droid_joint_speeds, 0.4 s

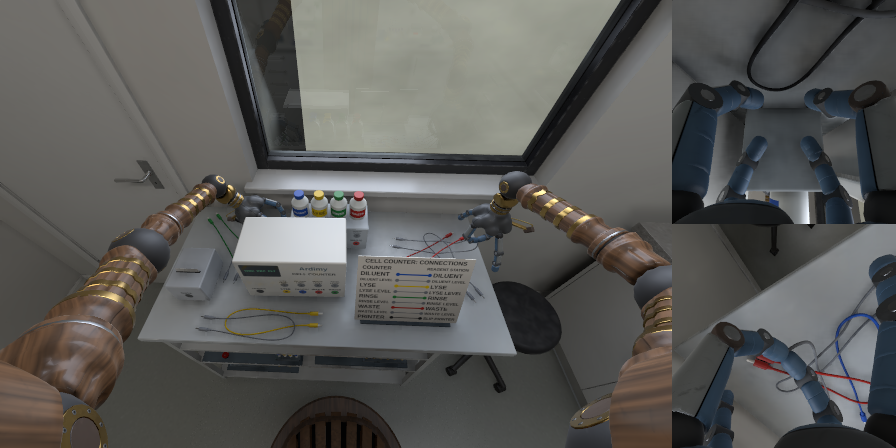R joints 63 68 -97 74 70 -77 -87, 712 -529 921, 1 0 -100, -21 98 -1, 0, tips 0 -7 163, 119 0 176, 0 9 163, -119 0 176. L joints 33 60 -81 35 107 -73 -146, 812 246 884, -2 -64 -76, 72 52 -46, 69, tips 0 45 179, 44 0 179, 0 -44 179, -44 0 179. Torso joints 502. Base. Head 0 50. Camera 116 -1 1742, 64 0 -77, 0 -100 0

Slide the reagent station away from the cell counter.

[0.11, 0.20, 0.09, 0.34, 0.13, -0.22, 0.16, 1.00, 0.000, 0.000, 0.000, -0.008, 0.000, 0.005, 0.000, 0.000, 0.000, 0.008, 0.000, 0.002, 0.00, 0.00, 0.00, 0.01, 0.00, 0.00, 0.00, 0.65, 0.000, 0.000, 0.000, 0.000, 0.000, 0.000, 0.000, 0.000, 0.000, 0.000, 0.000, 0.000, -0.002, 0.000, 0.000, 0.000, 0.00, 0.00]
